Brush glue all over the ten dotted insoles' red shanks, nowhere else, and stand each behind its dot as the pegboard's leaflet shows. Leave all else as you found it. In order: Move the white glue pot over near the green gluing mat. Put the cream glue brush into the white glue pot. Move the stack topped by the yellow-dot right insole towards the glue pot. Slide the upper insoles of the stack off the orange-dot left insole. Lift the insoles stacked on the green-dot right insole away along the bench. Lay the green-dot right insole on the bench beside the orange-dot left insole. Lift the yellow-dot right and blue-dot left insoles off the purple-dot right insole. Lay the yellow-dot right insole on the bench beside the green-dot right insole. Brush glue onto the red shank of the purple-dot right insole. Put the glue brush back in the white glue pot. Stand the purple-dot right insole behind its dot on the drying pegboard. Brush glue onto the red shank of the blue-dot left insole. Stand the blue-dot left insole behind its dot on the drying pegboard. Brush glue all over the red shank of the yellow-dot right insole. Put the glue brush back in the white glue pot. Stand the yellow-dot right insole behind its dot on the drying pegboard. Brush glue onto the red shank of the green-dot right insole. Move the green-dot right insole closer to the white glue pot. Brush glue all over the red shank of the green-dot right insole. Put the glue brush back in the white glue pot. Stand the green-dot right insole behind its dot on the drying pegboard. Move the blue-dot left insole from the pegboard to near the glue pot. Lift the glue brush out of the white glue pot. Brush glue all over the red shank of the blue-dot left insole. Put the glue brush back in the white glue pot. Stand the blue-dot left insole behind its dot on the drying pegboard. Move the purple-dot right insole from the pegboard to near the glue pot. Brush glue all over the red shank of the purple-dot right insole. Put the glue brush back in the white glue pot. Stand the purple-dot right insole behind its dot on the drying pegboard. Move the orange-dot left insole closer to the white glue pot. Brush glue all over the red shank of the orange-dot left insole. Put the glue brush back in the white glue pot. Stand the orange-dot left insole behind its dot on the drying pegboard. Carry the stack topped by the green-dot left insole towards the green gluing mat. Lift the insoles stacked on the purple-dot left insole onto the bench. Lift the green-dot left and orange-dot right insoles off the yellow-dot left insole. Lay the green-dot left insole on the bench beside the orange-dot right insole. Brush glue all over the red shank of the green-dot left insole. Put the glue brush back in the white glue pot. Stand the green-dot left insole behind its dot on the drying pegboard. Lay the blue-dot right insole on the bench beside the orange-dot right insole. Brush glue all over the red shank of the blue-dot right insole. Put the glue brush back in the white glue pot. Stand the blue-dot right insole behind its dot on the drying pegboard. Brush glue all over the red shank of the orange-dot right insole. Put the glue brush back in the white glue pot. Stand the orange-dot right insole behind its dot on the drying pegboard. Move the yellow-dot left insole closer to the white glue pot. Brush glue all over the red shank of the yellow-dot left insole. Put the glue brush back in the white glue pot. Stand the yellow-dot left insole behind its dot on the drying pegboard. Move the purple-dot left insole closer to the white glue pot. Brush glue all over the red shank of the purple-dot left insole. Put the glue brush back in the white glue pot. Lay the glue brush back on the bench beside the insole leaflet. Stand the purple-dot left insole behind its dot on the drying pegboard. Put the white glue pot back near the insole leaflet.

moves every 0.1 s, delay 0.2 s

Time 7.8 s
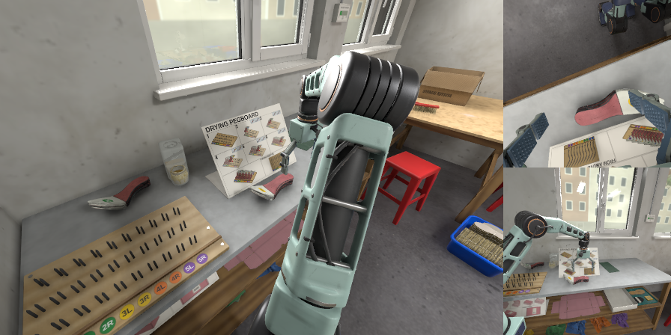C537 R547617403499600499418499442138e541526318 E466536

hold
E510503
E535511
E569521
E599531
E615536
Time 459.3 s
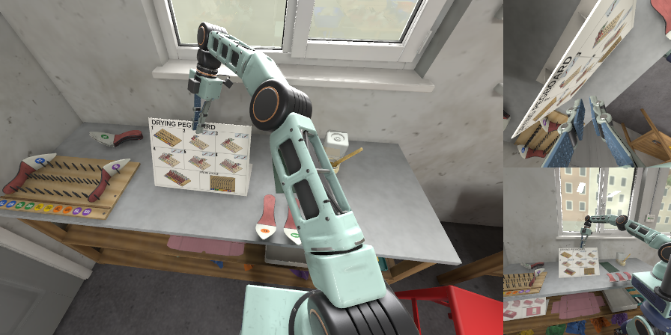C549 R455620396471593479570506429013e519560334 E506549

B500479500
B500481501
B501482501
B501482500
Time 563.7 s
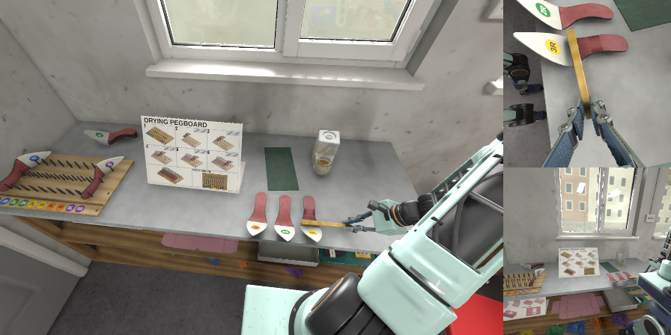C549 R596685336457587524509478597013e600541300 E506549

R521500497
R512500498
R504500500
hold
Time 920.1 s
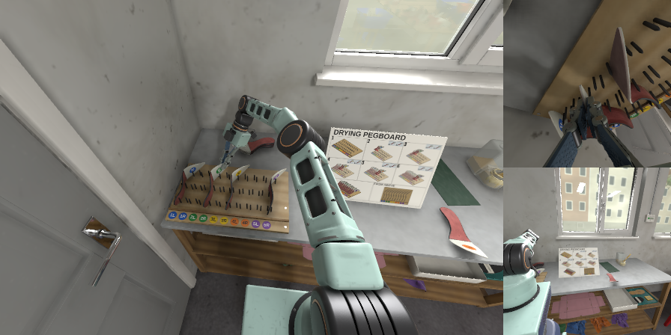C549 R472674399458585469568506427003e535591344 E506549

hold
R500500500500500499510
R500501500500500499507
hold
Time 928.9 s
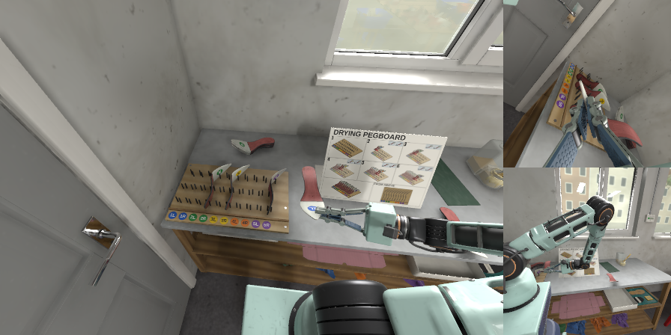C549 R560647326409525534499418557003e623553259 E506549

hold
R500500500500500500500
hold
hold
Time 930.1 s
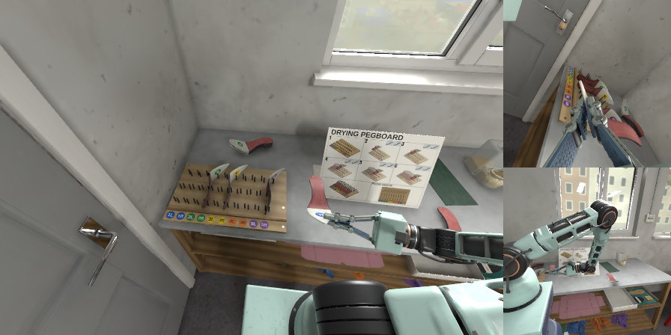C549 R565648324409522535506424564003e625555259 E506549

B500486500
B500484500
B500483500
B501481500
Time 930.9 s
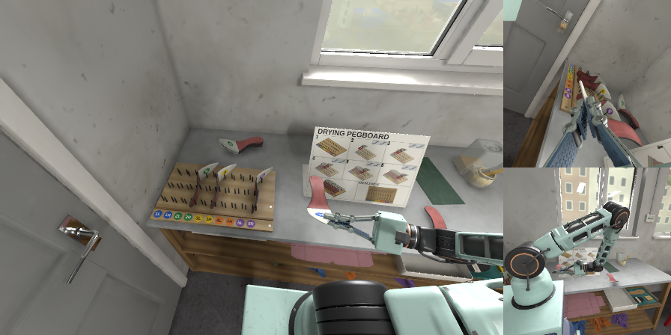C549 R565648324409522535506424564003e624555258 E506549

B500474499
B500473500
B500472500
B500470500
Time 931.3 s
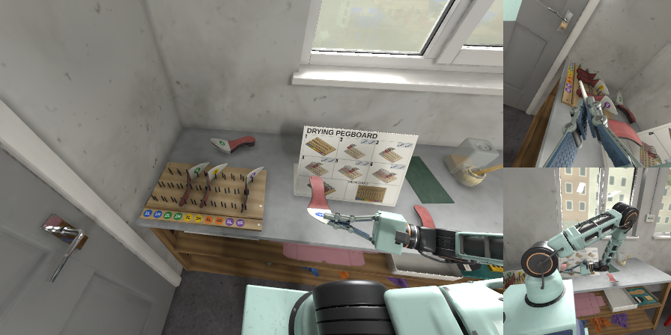C549 R565648323409522535506424564003e625555258 E506549

B501470500
B501469500
B500467500
B500466500
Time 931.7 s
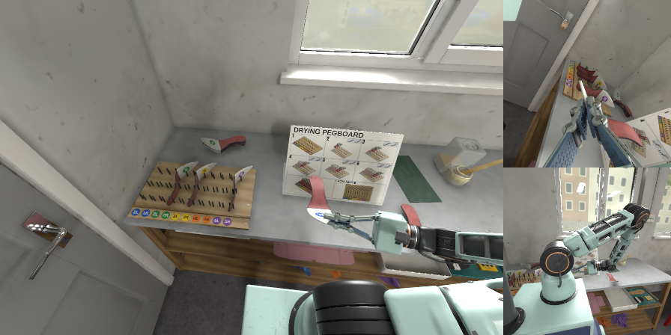C549 R565648324409522535506424564003e626555259 E506549

B500465500
B500465500
B500464500
B501463499
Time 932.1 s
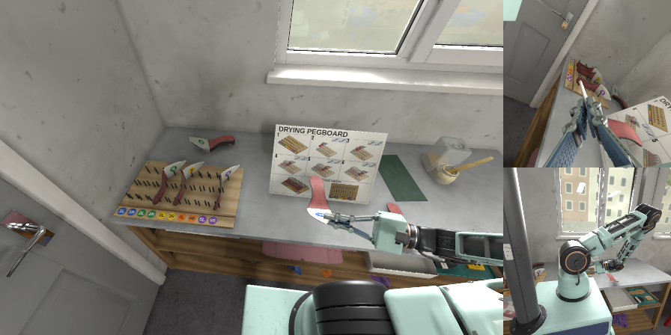C549 R565648324409522535506424564003e624555259 E506549

B501463499
B500462500
B500461500
B500461500
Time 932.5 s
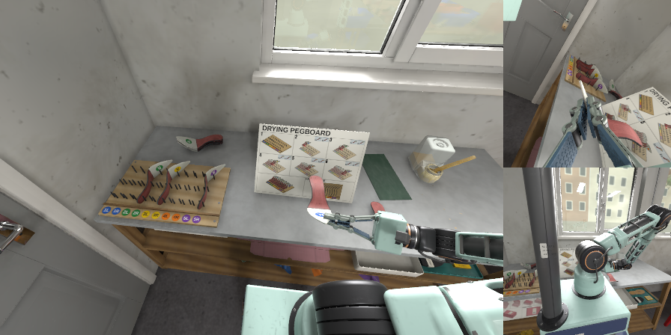C549 R565648323409522535506424564003e624555258 E506549

B500461500
B500461500
B501460500
B501459500
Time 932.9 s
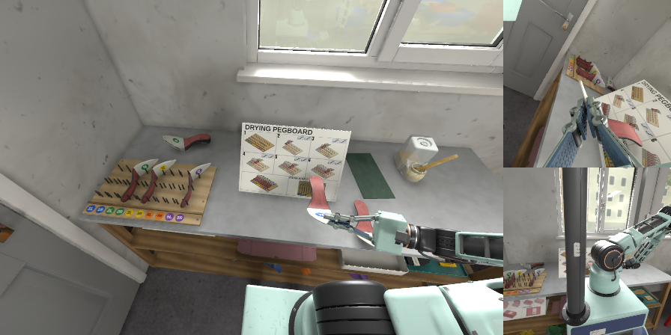C549 R565648324409522535506424564003e624555258 E506549

B500459500
B500460499
B500460499
B501460500
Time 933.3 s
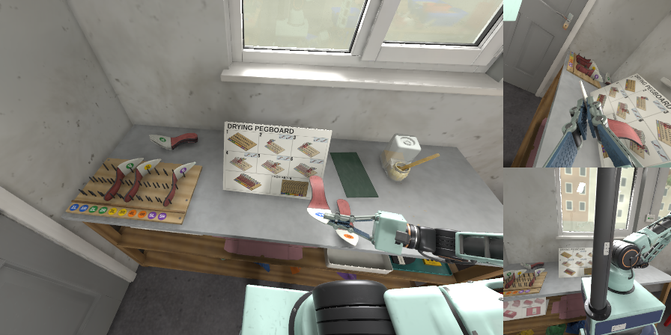C549 R565648324409522535506424564003e624555258 E506549

B501460500
B500459500
B500460500
B500461500
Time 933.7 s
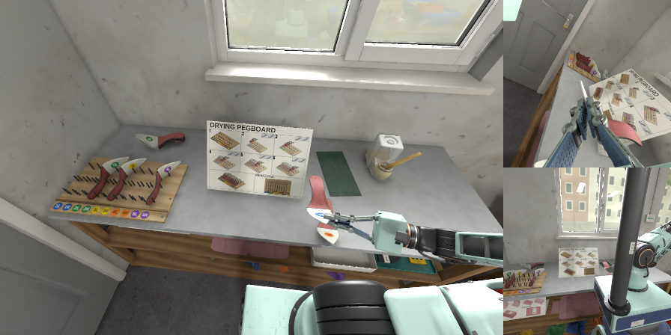C549 R565648324409522535506424564003e625555258 E506549

B500461500
B500461500
B501462500
B501462499
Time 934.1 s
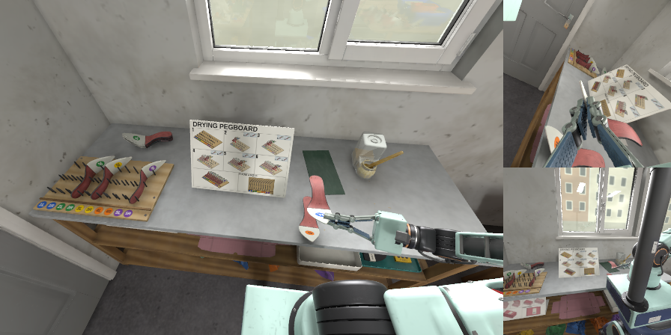C549 R565648323409522535506424564003e625555258 E506549

B500464499
B500464500
B500464500
B501465500
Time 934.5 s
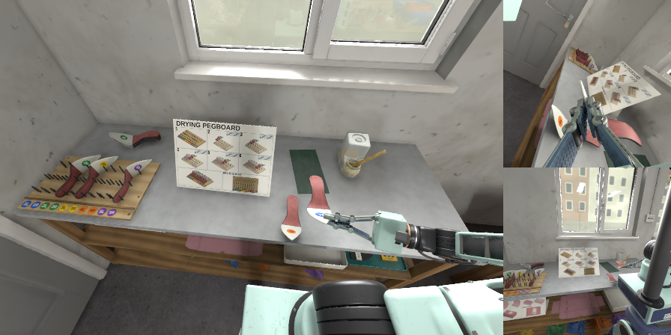C549 R565648324409522535506424564003e624555258 E506549

B501467500
B500468500
B500469500
B500469500
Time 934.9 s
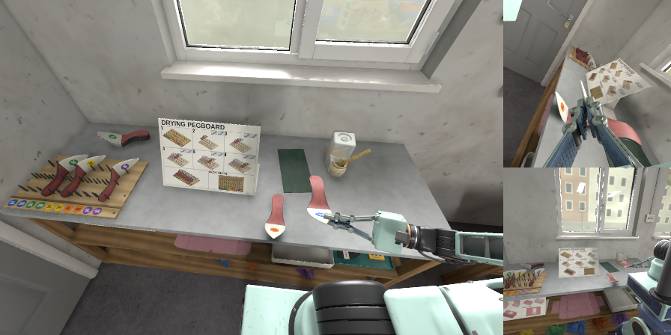C549 R565648324409522535506424564003e624555259 E506549

B500471500
B500472500
B500473500
B500474500
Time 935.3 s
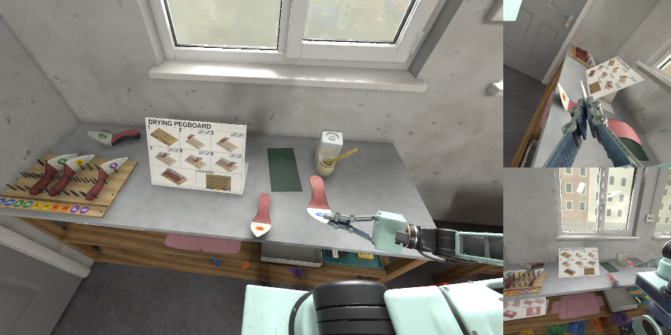C549 R564649324409522535506424564003e624555258 E506549

B501476499
B501477499
B500478500
B500480500
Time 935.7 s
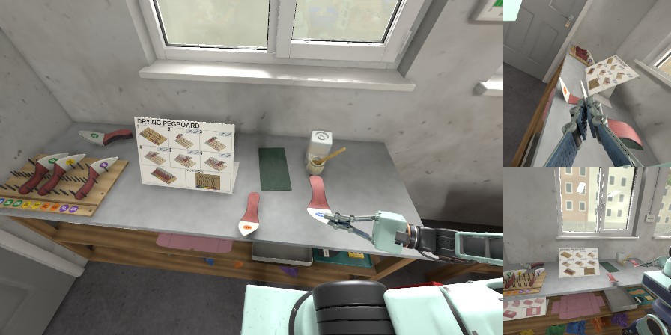C549 R565648324409522535506424564003e624555259 E506549

B500481500
B500482500
B500484500
B500486500
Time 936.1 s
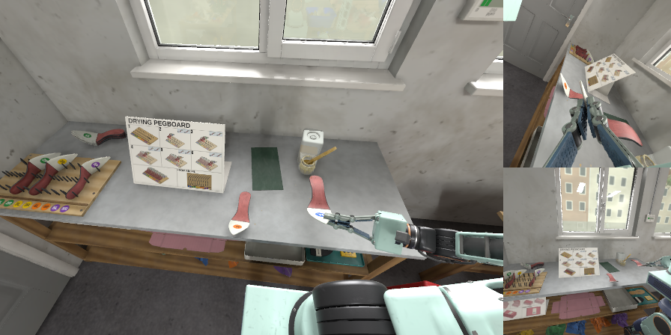C549 R565648324409522535506424564003e625555259 E506549

B500487500
B500489500
B500491500
B500492500
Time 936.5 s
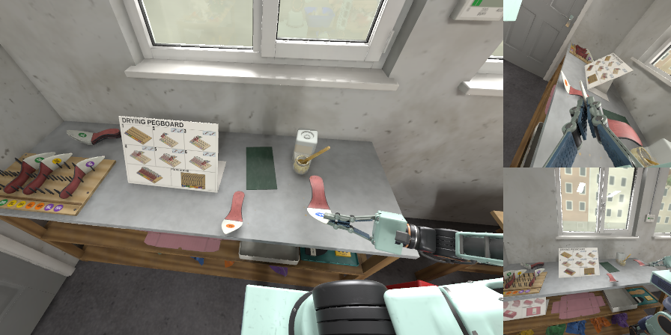C549 R565648324409522535506424564003e624555259 E506549

B500494500
B500495500
hold
hold
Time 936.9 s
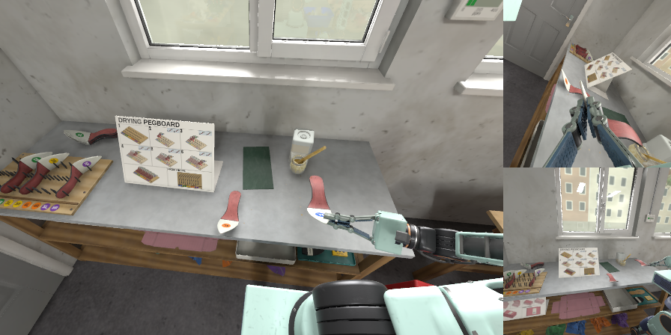C549 R565648324409522535506424564003e624555259 E506549

hold
hold
hold
R501507500
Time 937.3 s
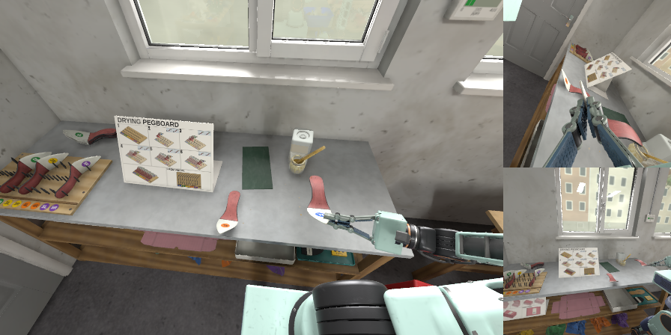C549 R565648324409522535506424564003e625555259 E506549

R502517500
R503532501
R504544502500499500500
R504550502
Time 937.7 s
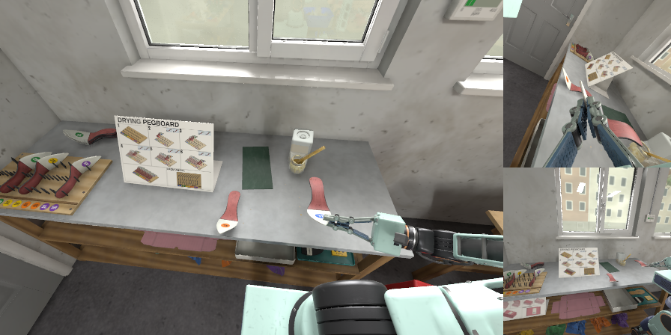C549 R565652324409522535506424564003e626558259 E506549

R504549501
R503538500500500498500
R502527500
R502519500
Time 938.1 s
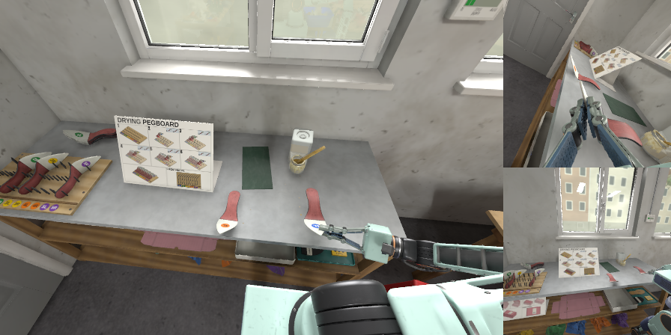C549 R567672324408521534506424564003e631578264 E506549

R501515500
R500512501
R500509501
R500505500
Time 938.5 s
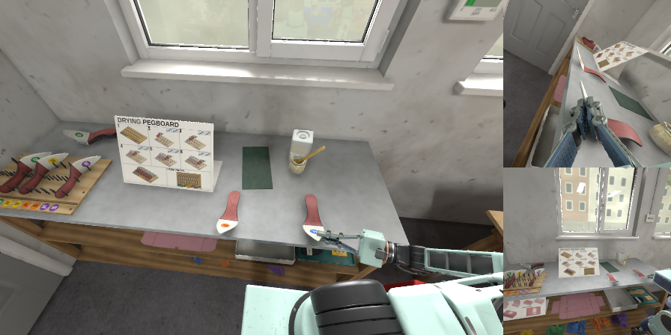C549 R567682324408522533505424564003e632586266 E506549

hold
hold
hold
R500500500500500500518
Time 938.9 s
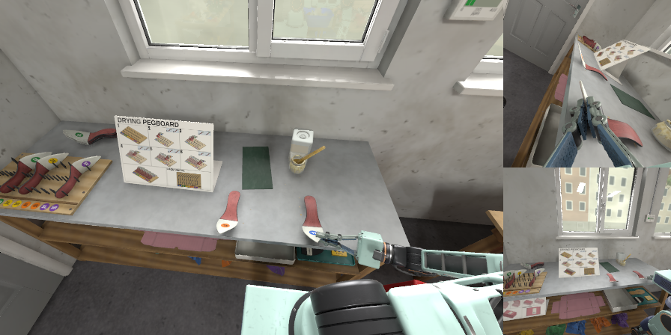C549 R567685324408522533505424564003e632588267 E506549

hold
hold
hold
hold
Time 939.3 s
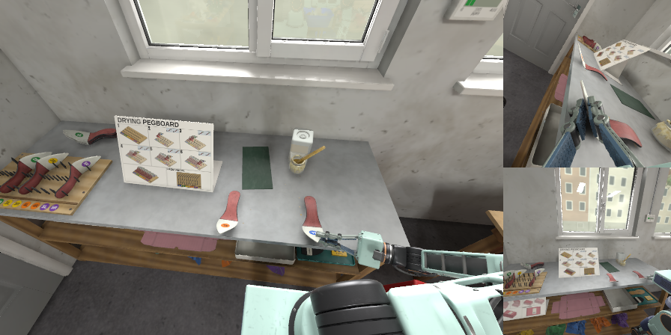C549 R567685324408522534505424564012e632588267 E506549

R507499497
R516496494
R524486498498500498500
R529475507495500496522
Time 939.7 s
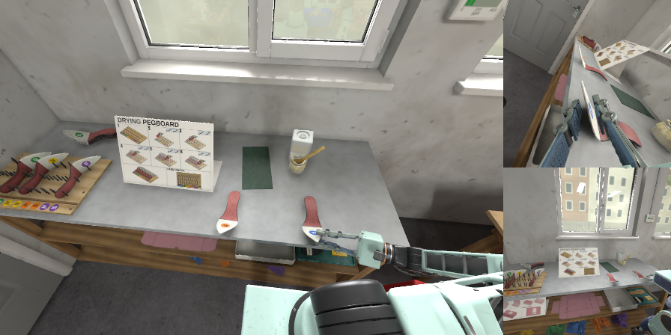C549 R568684324408522534505424564024e633588266 E506549

R527465522492501492500
R522459536489501489500
R518457544487501487500e474439528
R516458549487502487500
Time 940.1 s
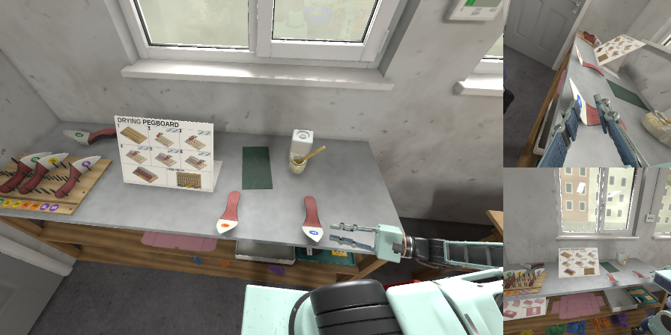C549 R580675328411531533501428569035e630574269 E506549

R514462550487504486500
R512465552486505485500
R510469555486505484500
R509472559486505483500
